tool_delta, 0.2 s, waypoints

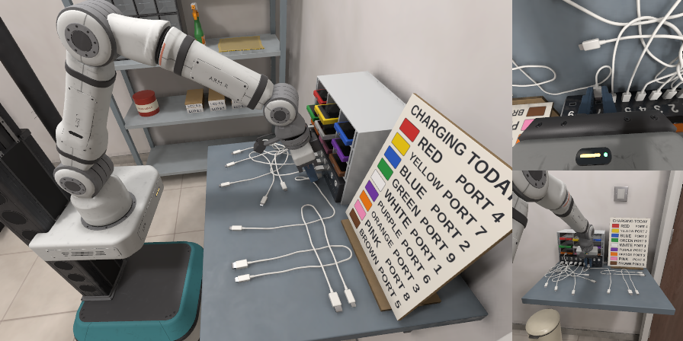R 122 473 514, 37 93 4, -11 0 99, 15. Camera 508, -3 66 75, 100 5 0

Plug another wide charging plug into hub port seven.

R496499501500500500485
